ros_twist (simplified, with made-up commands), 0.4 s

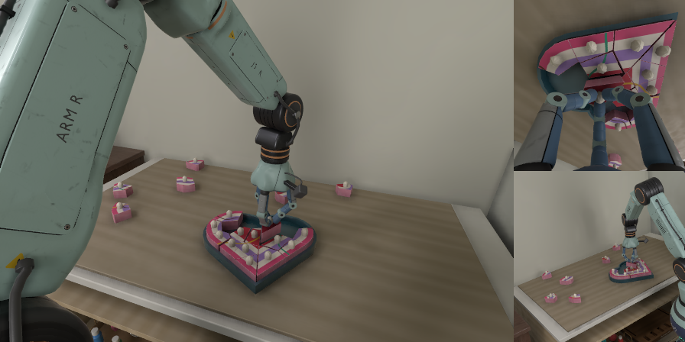R 37 -488 82, 3 0 -100, 76 65 3, 8, tips 0 -12 143, 11 6 143, -10 6 144. Base. Camera -280 -14 452, 55 -73 -40, -79 -61 2

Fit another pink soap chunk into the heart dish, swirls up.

twist: {linear: {x: 0.001, y: -0.001, z: -0.016}, angular: {x: 0.00, y: 0.00, z: 0.00}}
gripper: {position: 0.000}
thumb: {thumb_x: 0.000, thumb_y: 0.000, thumb_z: 0.000}
index: {index_x: 0.000, index_y: 0.000, index_z: 0.000}
middle: {middle_x: 0.000, middle_y: 0.000, middle_z: 0.000}
cmd_vel: {linear: {x: 0.000, y: 0.000}, angular: {z: 0.000}}
